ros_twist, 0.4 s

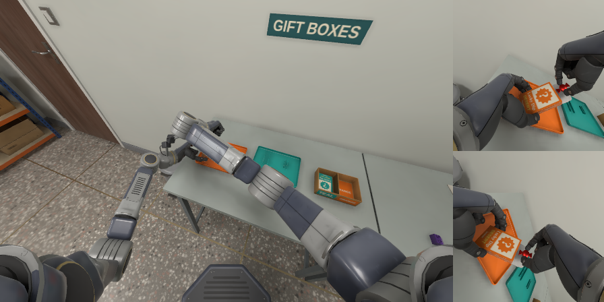R 602 37 146, -1 -50 -87, 100 0 -1, 6, tips 15 32 124, 15 61 125, 7 44 71, -10 41 63, -21 40 57. L 597 100 80, 2 -91 -42, -100 -2 1, 53, tips 16 -13 124, 24 -81 125, 7 -81 125, -10 -43 56, -22 -42 50. Base. Head 0 49. Camera 113 2 649, 66 0 -75, 0 -100 0

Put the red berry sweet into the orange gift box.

right_twist: {linear: {x: -0.002, y: 0.016, z: -0.018}, angular: {x: 0.00, y: 0.00, z: 0.00}}
right_gripper: {position: 0.000}
right_thumb: {thumb_x: 0.000, thumb_y: 0.000, thumb_z: 0.000}
right_index: {index_x: 0.000, index_y: 0.000, index_z: 0.000}
right_middle: {middle_x: 0.000, middle_y: 0.000, middle_z: 0.000}
right_ring: {ring_x: 0.000, ring_y: 0.000, ring_z: 0.000}
right_little: {little_x: 0.000, little_y: 0.000, little_z: 0.000}
left_twist: {linear: {x: 0.000, y: 0.000, z: 0.000}, angular: {x: 0.00, y: 0.00, z: 0.00}}
left_gripper: {position: 0.038}
left_thumb: {thumb_x: 0.000, thumb_y: 0.000, thumb_z: 0.000}
left_index: {index_x: 0.000, index_y: 0.000, index_z: 0.000}
left_middle: {middle_x: 0.000, middle_y: 0.000, middle_z: 0.000}
left_ring: {ring_x: 0.000, ring_y: 0.000, ring_z: 0.000}
left_little: {little_x: 0.000, little_y: 0.000, little_z: 0.000}
cmd_vel: {linear: {x: 0.000, y: 0.000}, angular: {z: 0.000}}
head: {pan: 0.00, tilt: 0.00}
